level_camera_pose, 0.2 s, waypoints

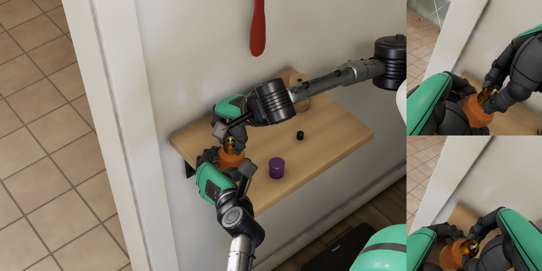R -7 995 873, -4 100 2, -56 -4 83, 22, tips 15 23 124, 23 61 125, 7 60 125, -10 43 56, -22 42 50. L -8 1044 873, 37 40 84, 91 2 -42, 44, tips 15 -14 124, 22 -72 125, 4 -74 126, -12 -74 122, -27 -88 109. Camera 1083, -4 74 67, 100 6 0
R498749468496600502444496583022t500500500i500500500m500500500r500500500l500500500 L498761468537540584591502458044t500500500i500500500m500500500r500500500l500500500

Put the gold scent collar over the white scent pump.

R499749469497600504462495592007t501519495i499492498m499492496 L498762468538540584591501458030t499471494i499516496m500511497r501505499l495502501
